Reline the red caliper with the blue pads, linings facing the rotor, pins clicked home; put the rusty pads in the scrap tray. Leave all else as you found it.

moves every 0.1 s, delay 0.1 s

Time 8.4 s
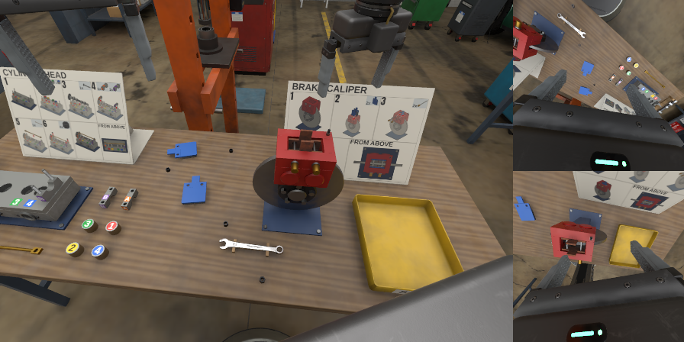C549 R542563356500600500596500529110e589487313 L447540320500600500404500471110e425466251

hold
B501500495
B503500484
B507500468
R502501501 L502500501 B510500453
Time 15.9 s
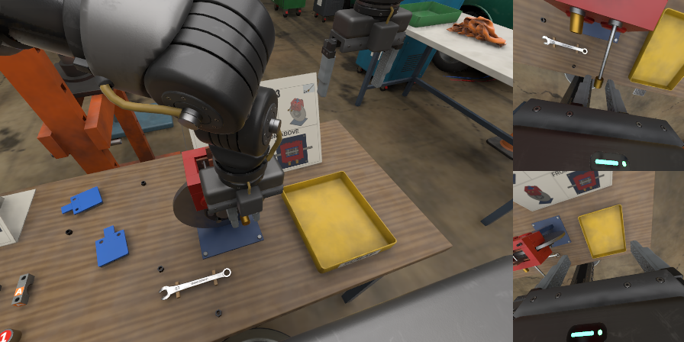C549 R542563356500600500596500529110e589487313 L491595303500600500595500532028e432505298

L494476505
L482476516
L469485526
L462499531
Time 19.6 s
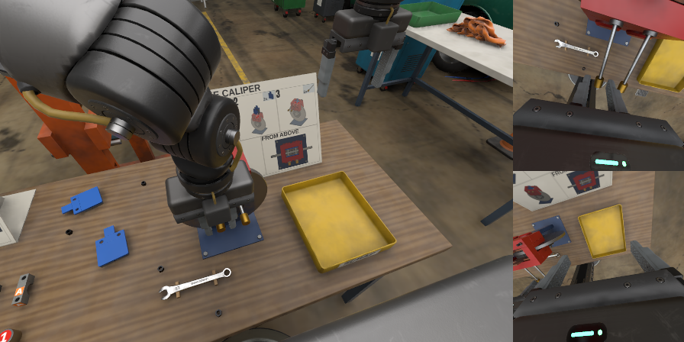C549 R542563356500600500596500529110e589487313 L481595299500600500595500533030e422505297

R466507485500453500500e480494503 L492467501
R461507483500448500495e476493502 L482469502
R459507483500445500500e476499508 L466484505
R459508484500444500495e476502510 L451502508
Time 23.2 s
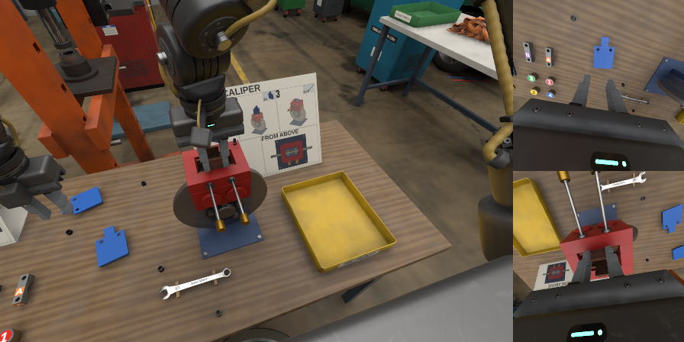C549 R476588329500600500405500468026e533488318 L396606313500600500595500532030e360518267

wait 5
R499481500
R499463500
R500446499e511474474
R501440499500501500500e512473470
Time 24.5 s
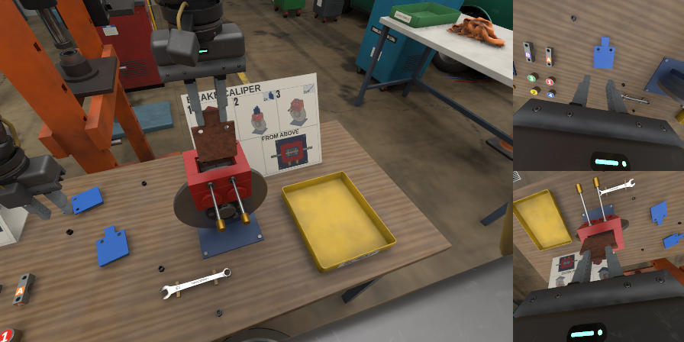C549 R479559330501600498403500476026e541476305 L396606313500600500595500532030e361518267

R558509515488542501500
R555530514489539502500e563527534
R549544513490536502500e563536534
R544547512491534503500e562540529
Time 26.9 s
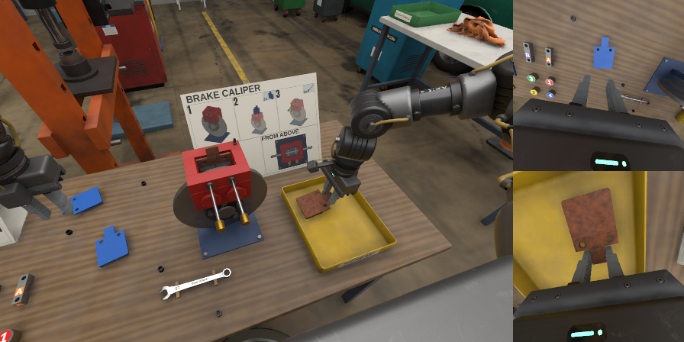C549 R551651351495600499469500595026e604550336 L396606313500600500595500532030e360518267

R502503500
hold
hold
hold
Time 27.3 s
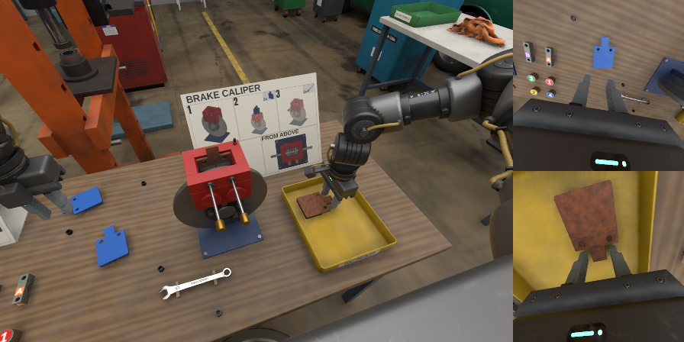C549 R552653351500600500469499595040e602551338 L396606313500600500595500532030e360518267

hold
R500486500
R499470500500500500496
R496456500500498500500
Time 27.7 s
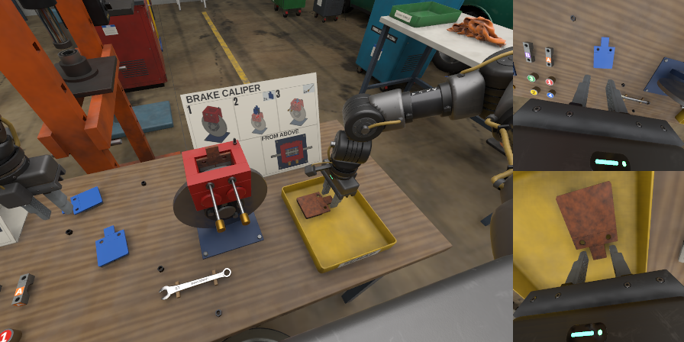C549 R552649351500600501469499595040e602550337 L396606313500600500595500532030e360518267

R491449500500495500500
R478447501499488500500e488464501
R464448503499481500500
R454449503499476500500
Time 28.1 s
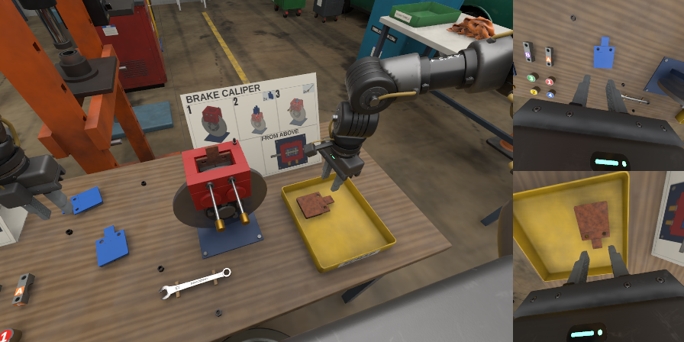C549 R546629352499600500458499591036e601538336 L396606313500600500595500532030e360518267

R450451501499474501500e458464507
R450452495499474501500e457455501
R451452490499473501500e457455497
R453452485499473500500e459461494
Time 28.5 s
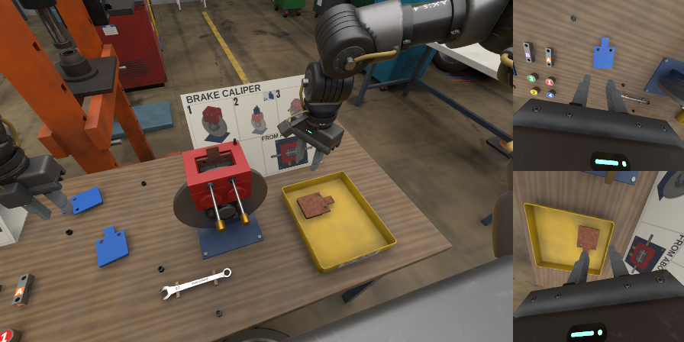C549 R526609351499600499429500570036e585522338 L396606313500600500595500532030e360518267

R453453482499473500500e461465492
R453454480499473500500e461466489
R453454480499473501500e460467486
R451456480499471501500e456469483
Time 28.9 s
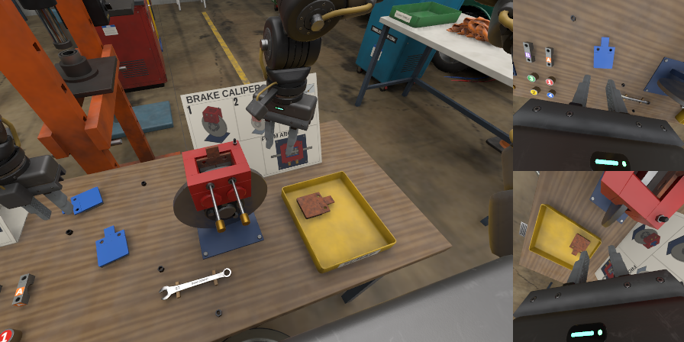C549 R509592345499600498409500542036e569507335 L396606313500600500595500532030e360518267

R448462482500469500500e451470479
R442475487501464500500e442476478
R440490493502463500500e440487481
R453508497502470500500
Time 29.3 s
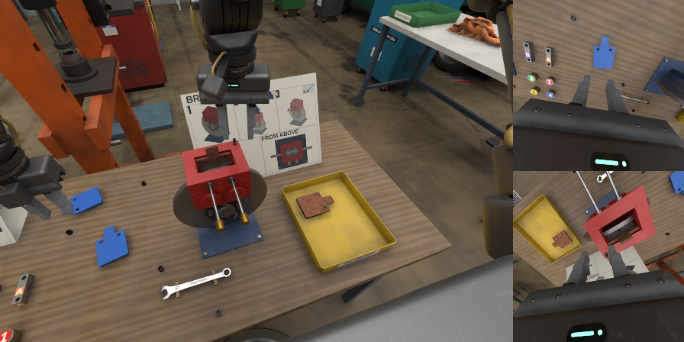C549 R488577338500600498400500499036e548494328 L396606313500600500595500532030e360518267

R470522500502480501500
R487529501501491501500
R498527501500498501495
R501517500500500501500
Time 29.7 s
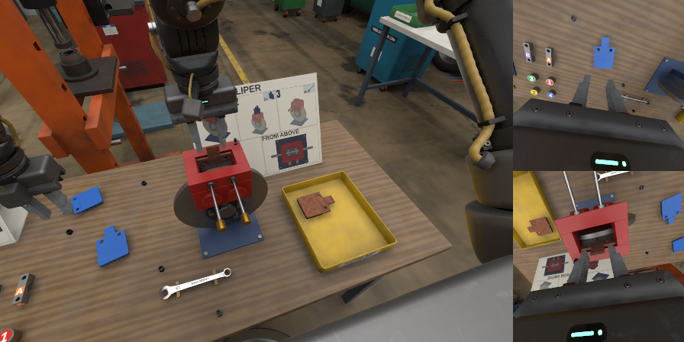C549 R473585337501600500405501468036e534497326 L396606313500600500595500532030e360518267

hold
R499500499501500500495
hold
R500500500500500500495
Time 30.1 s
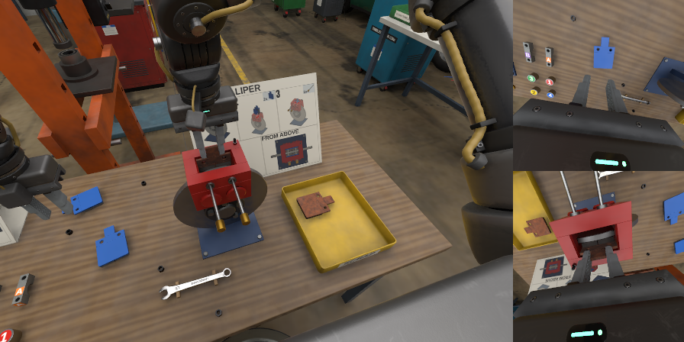C549 R474588337500600500405501468026e533500328 L396606313500600500595500532030e360518267

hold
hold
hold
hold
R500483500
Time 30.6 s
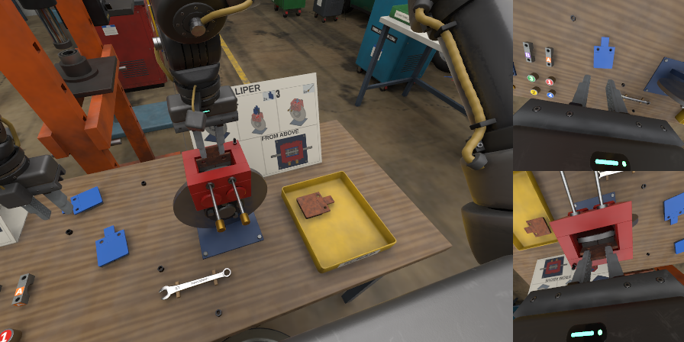C549 R473588337500600500405500468026e533500328 L396606313500600500595500532030e360518267

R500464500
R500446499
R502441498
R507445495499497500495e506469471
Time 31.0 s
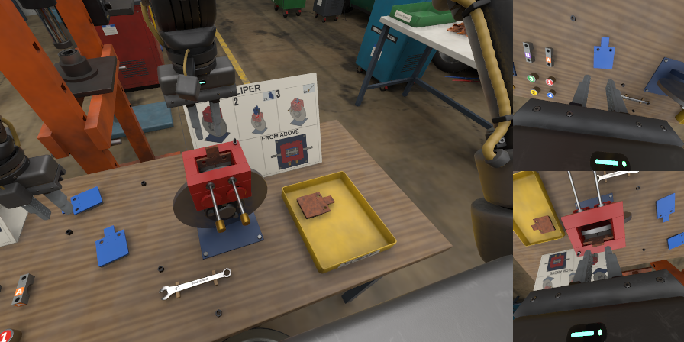C549 R473572337500600500405500468021e535493323 L396606313500600500595500532030e360518267

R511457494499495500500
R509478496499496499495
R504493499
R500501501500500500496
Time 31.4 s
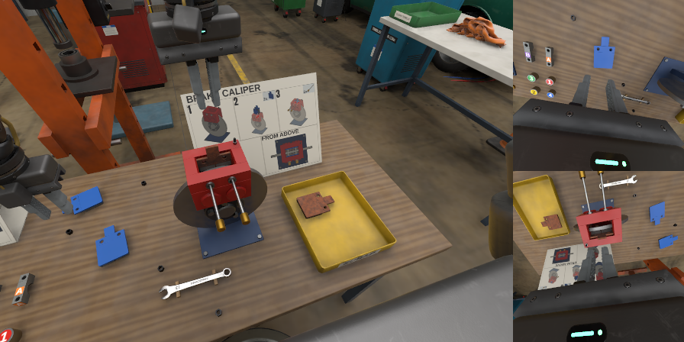C549 R476558336500600499407500464013e537483314 L396606313500600500595500532030e360518267

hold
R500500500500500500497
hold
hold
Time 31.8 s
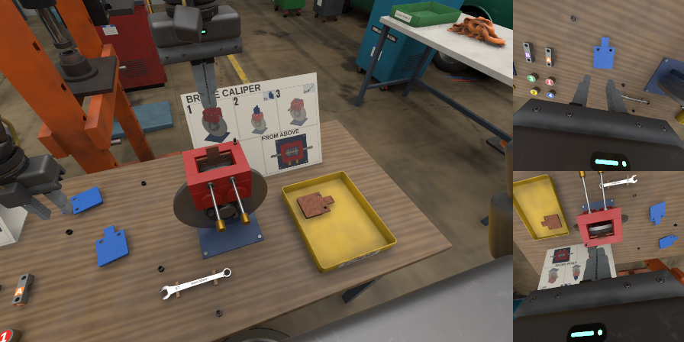C549 R477558336500600499407500464001e538483314 L396606313500600500595500532030e360517267

hold
R498513501500501500535
R496527502500502500500
R494541504500503500500
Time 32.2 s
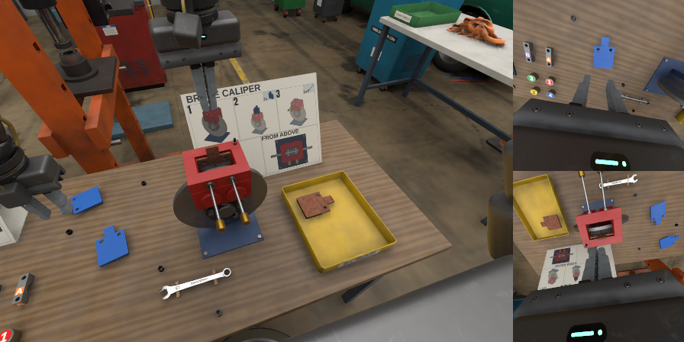C549 R476561336500600499406500465010e537484315 L396606313500600500595500532030e360518267

R493548504501503500500
R495545503501503500500
R497539501
R499531500
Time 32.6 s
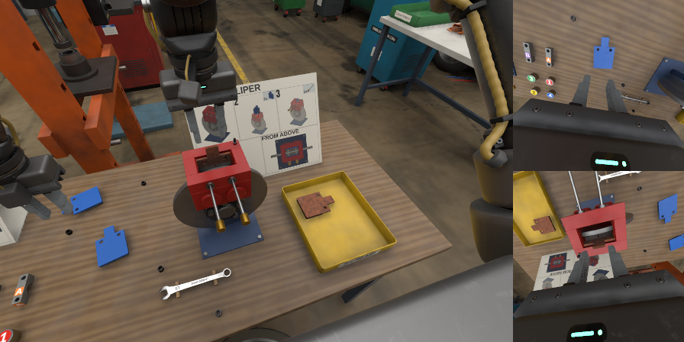C549 R474579337501600500405501468035e535494324 L396606313500600500595500532030e360518267

R500526499
R501515500
hold
R500500500
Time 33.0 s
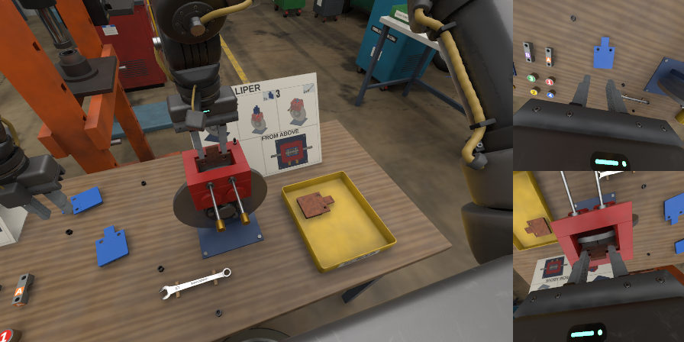C549 R474588337501600500405501469035e533500328 L396606313500600500595500532030e360518267

R500499499500500501495
hold
R500500500
R500500500500500500495
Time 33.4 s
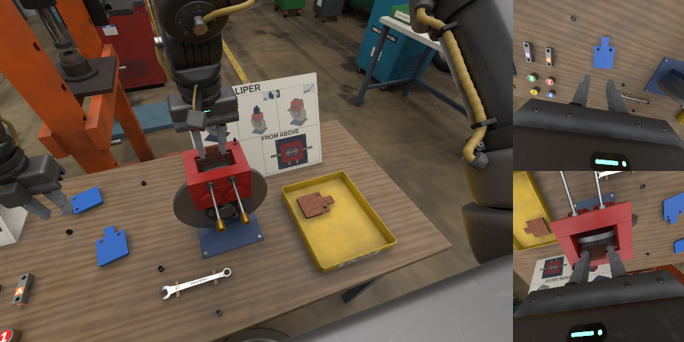C549 R474588337500600500405500469030e534500329 L396606313500600500595500532030e360518267

R500500500
R500500500500500500495
hold
hold
hold
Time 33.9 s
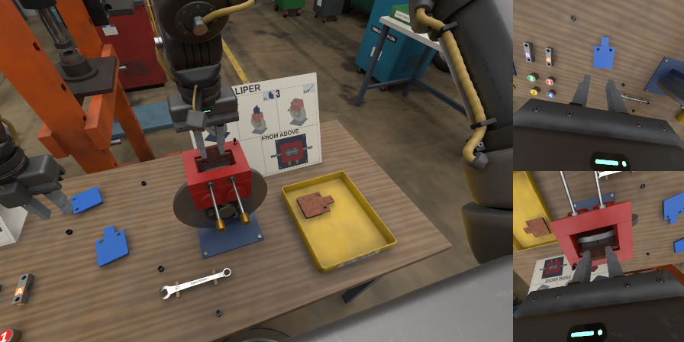C549 R474588337500600500405500469026e534500329 L396606313500600500595500532030e360518267

R500500500500500500495
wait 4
R500501500
hold
hold
R500484500e501488491
R500465500
R500446500
R501439498
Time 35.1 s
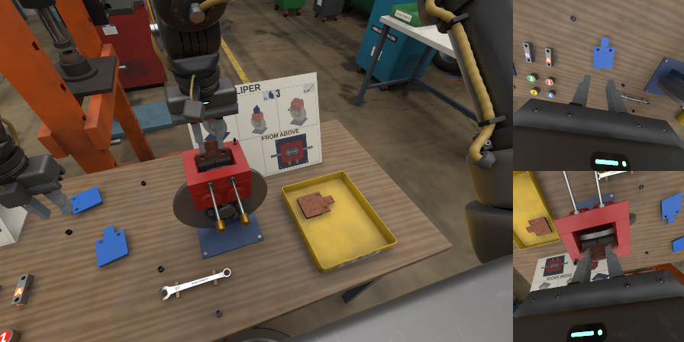C549 R474582337500600500405500469026e535496325 L396606313500600500595500532030e360517266

R507443495500497500500
R515454492499493499500
R532476484498486499500
R547495476497479498500
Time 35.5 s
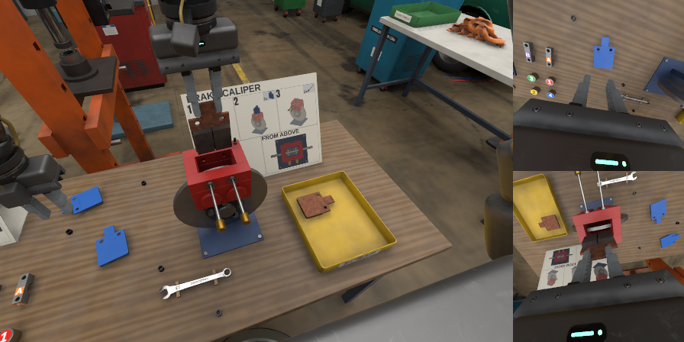C549 R476560336500600499407500464026e538484316 L396606313500600500595500532030e361517267

R557512477498471499500e555495503
R558523484499465500500e556501505
R550535499502460503500
R541544514504456506500
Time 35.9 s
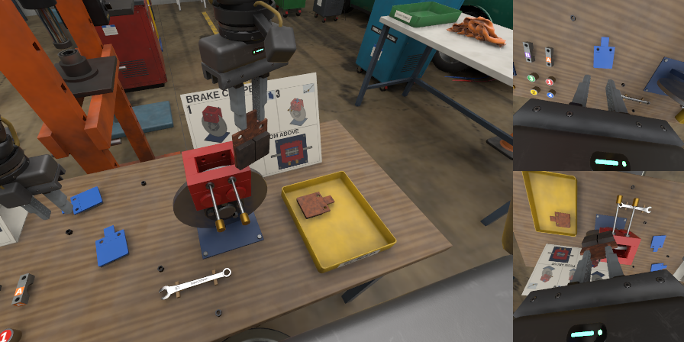C549 R494561328502600498422500437026e558482316 L396606313500600500595500532030e360518267

R533549523504456508500
R529551524503457510500
R531552517502459511500e551543520
R535552508500463512500e556547514
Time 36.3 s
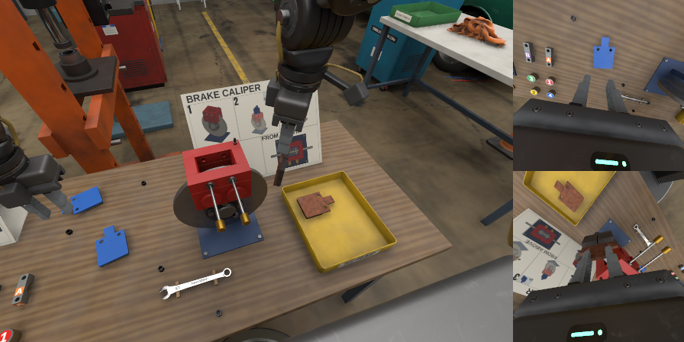C549 R511582335491600502479500402026e578494325 L396606313500600500595500532030e360518267

R539549494499469512500e560548505
R540546483498474512500e562552498
R540542473497479511500e563558491
R540540468496483510500e560557483
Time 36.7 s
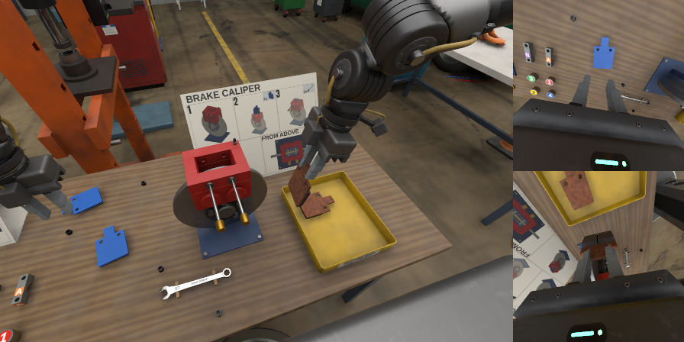C549 R526603334475597494524500403026e601514328 L396606313500600500595500532030e360518267

R537539468496486509500e553555478
R532538472497488508500e542549477
R522538481498492505500e526538485
R512538491498496502500
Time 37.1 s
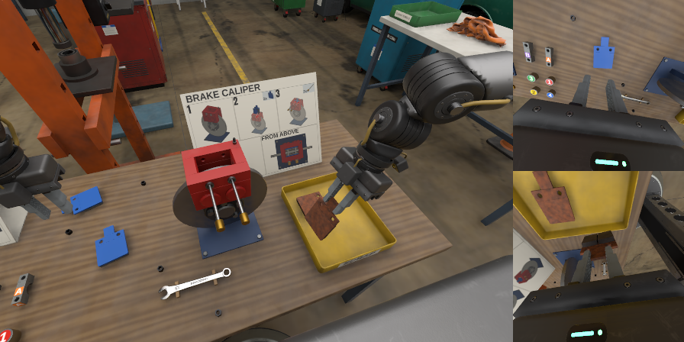C549 R539617323465592484542500409026e623536320 L396606313500600500595500532030e360517267

R507535500500498499500
R509531505502499496500e496517506
R519527510506500490500e495512507
R527526514509501485500e488506511
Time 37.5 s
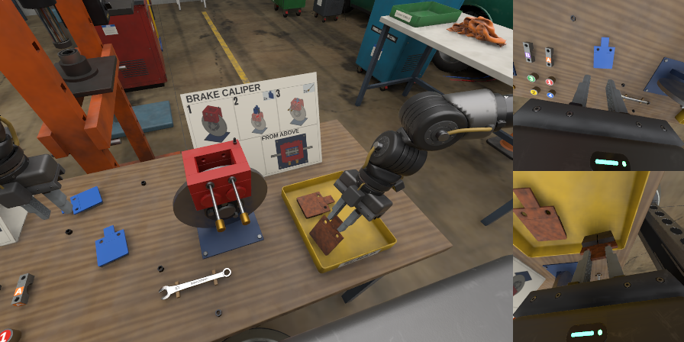C549 R546634320466592481548500412026e625546320 L396606313500600500595500532030e360517267

R529531515510500481500e480506519
R525534513510500480500e476514523
R517531510509500483500
R511525507507500487500
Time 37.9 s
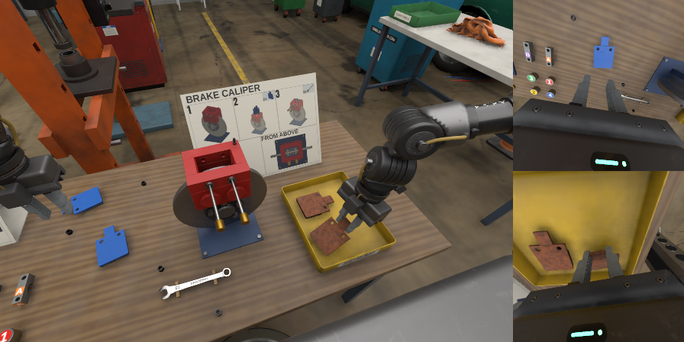C549 R555644326484598492548500412026e619550326 L396606313500600500595500532030e360518267

R506516503505500492500
R504508501502500496514
hold
R501501500500500499500
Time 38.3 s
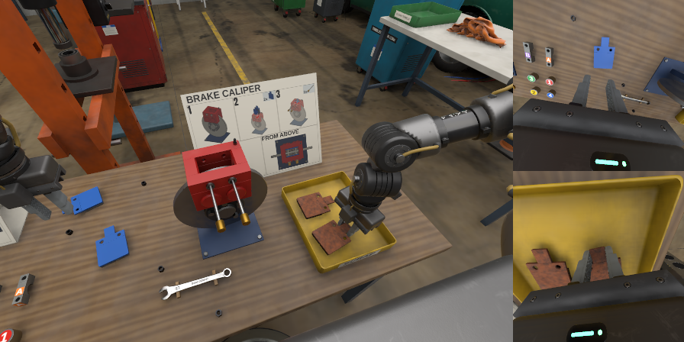C549 R559653328499600500548500412026e612554331 L396606313500600500595500532030e360518267

hold
hold
hold
R500487500 L490508507501508500518
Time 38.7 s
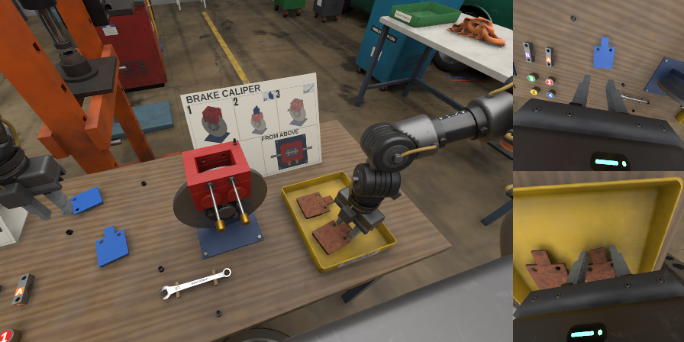C549 R559654328500600500548500412039e612554331 L396606313500600500595500532030e360518267

R500473500 L479517515502518501500
R499460502 L468526523504526501500
R498453506 L462531527505532500500
R495451517e500466495 L459533529505535499500
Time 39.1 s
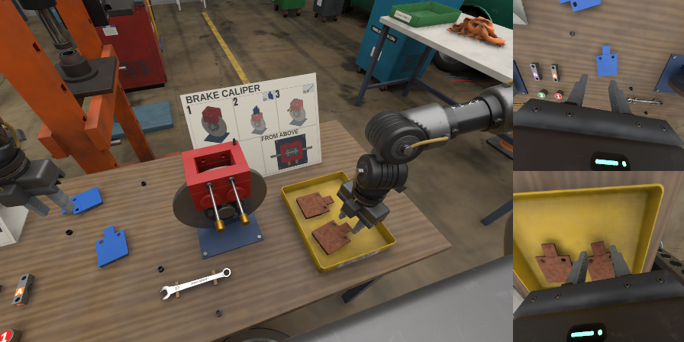C549 R559647328500600500548500412039e613548330 L390611317499600502599500517039e358522268

R492452530e495465498 L458535530505536499500e493530504
R490455540e489465501 L458535532505536499500e495533506
R489457545e484464502 L458535531506536499500e498533510
R488458546e481466503 L459535530505535498500e504531515
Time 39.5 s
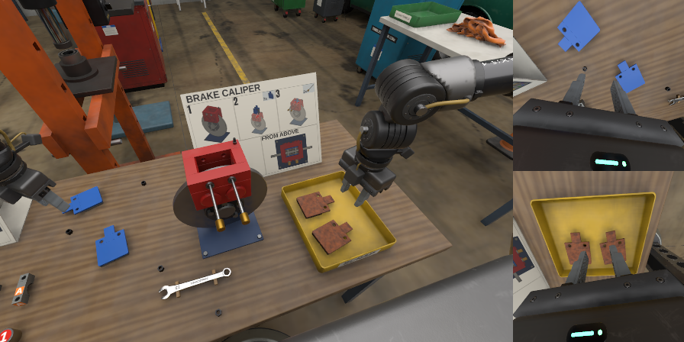C549 R557625339500600500547500412039e612535329 L372626331504600508593499463048e356533270

R489460543e480472503 L461533528505534498500e509532522
R491468534e482476503 L468527524504528498500e514530521
R494478525e484478501 L476520518503521498500e514526521
R497488514501500500500e490486500 L487511511502513499500e511517514
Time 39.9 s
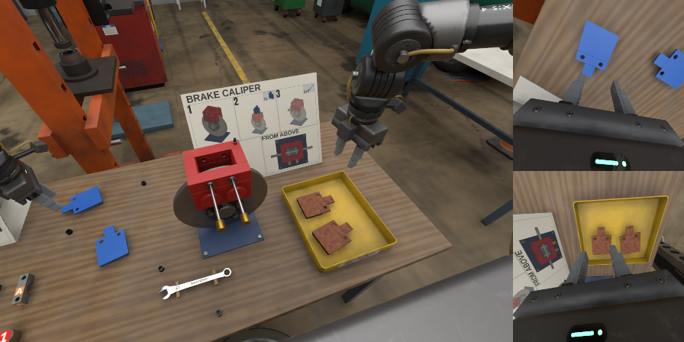C549 R552609355500600499548499412039e605522330 L357639341512599510567499426048e360546277

R499494506 L495505504501506500500
L499501501
L500500500
hold
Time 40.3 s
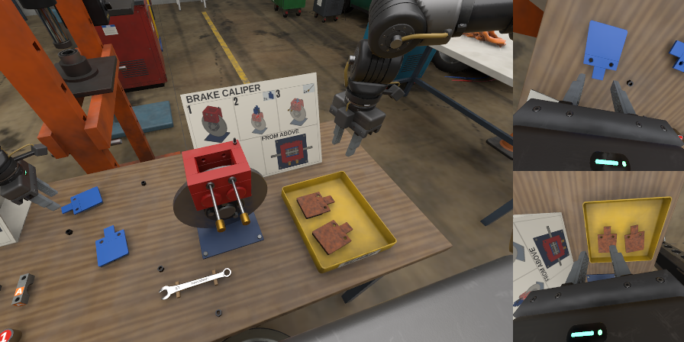C549 R551606359500600500548500412039e602519330 L353642344514599510557500418048e363550281

hold
L500509500500500500497
L501517499
L502522500
